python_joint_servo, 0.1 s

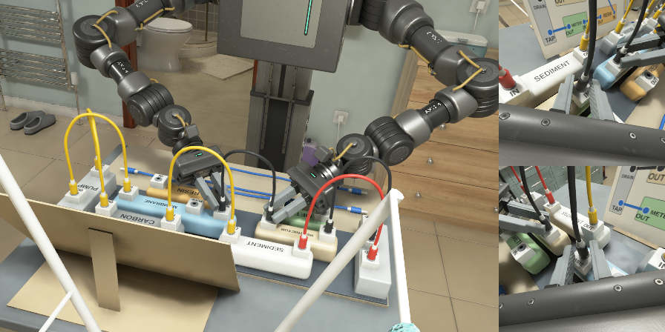R joints 73 26 -103 90 -2 -16 -100, 652 10 95, 55 72 -42, 79 -61 0, 24. L joints 76 42 -107 98 0 -12 -99, 649 124 94, 60 -66 -46, -74 -67 0, 24. Torso joints 781. Base. Camera 1370 210 648, -83 -17 -53, -25 96 9
right.servo_j([1.274, 0.451, -1.789, 1.573, -0.036, -0.277, -1.741])
right.gripper.move(0.024)
left.servo_j([1.331, 0.725, -1.872, 1.703, -0.009, -0.215, -1.732])
left.gripper.move(0.024)
torso.move(0.781)
base.move(0.000, 0.000, 0.000)

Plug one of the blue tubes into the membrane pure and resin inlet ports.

right.servo_j([1.291, 0.483, -1.787, 1.625, -0.056, -0.295, -1.728])
left.servo_j([1.360, 0.755, -1.874, 1.749, -0.045, -0.222, -1.719])
left.gripper.move(0.021)
